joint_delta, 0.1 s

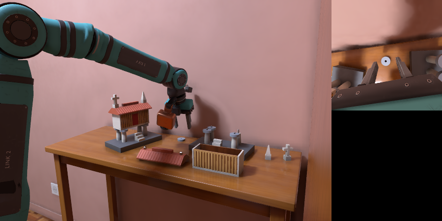R joints -39 6 104 9 52 155, 596 467 69, 17 29 -94, 86 -50 0, 50. Camera 448 -567 349, 7 98 -20, 100 -8 -4

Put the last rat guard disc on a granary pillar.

R493505521503474500500
